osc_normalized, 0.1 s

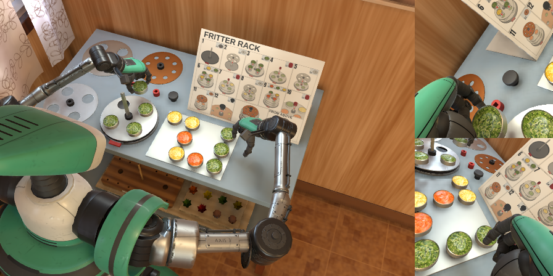R 523 -270 92, -20 17 -96, 64 77 0, 42, tips 15 8 124, 15 86 126, 6 43 74, -10 40 66, -21 39 59. L 597 148 96, 1 1 -100, -91 42 0, 32, tips 14 -15 124, 15 -79 126, 6 -46 62, -10 -43 56, -22 -42 51. Base. Camera -187 -507 1213, 51 25 -83, 43 -90 -1

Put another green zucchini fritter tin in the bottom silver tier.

[0.000, 0.000, 0.000, 0.000, 0.000, 0.000, 0.13, 0.000, 0.000, 0.000, 0.000, 0.000, 0.000, 0.000, 0.000, 0.000, 0.000, 0.000, 0.000, 0.000, 0.000, 0.000, -0.085, 0.083, -0.050, 0.000, 0.000, 0.000, 0.66, 0.000, 0.000, 0.000, 0.000, 0.000, 0.000, 0.000, 0.000, 0.000, 0.000, 0.000, 0.000, 0.000, 0.000, 0.000, 0.000, 0.000, 0.000]
